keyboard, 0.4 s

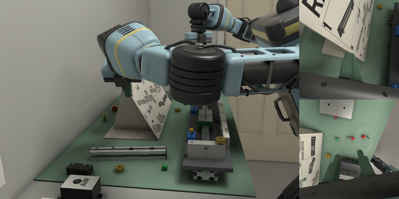R 210 203 1294, 0 100 0, 96 0 28, 36. L -74 237 889, 10 82 57, 99 0 -16, 0. Base. Camera 1268, -1 28 96, 100 3 0

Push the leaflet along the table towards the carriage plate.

L> d5 w31
